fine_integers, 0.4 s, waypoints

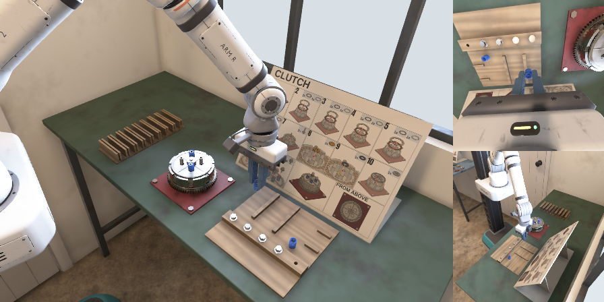R 593 -200 114, 0 -1 -100, -20 98 -1, 15. Camera 188 -643 672, 45 64 -62, 82 -57 1
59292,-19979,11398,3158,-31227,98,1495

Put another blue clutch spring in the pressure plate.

55545,-7536,13557,3160,-31191,10,13
